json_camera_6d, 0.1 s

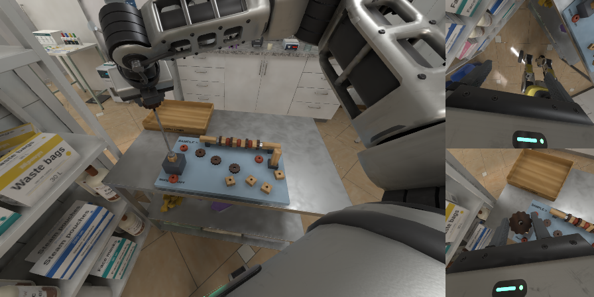R -198 -136 407, -32 9 94, 87 -36 33, 46. L -358 62 113, 0 69 73, 90 -32 30, 110. Head -26 47. Camera 546, 0 -69 -73
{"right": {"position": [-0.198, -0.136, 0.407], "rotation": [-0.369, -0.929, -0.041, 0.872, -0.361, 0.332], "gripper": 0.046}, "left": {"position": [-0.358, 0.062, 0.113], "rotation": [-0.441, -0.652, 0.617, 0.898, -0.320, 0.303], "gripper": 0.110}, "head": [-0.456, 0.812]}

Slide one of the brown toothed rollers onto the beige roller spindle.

{"right": {"position": [-0.198, -0.129, 0.414], "rotation": [-0.368, -0.929, -0.043, 0.871, -0.361, 0.333], "gripper": 0.035}, "left": {"position": [-0.358, 0.062, 0.113], "rotation": [-0.440, -0.652, 0.618, 0.898, -0.319, 0.303], "gripper": 0.110}, "head": [-0.455, 0.812]}
